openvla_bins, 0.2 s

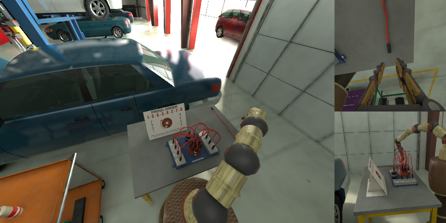R 708 243 1018, 6 87 48, 99 -13 11, 36. Base. Camera 1011, 0 -70 -71

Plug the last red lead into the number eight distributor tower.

127 132 138 128 125 125 69 128 128 128
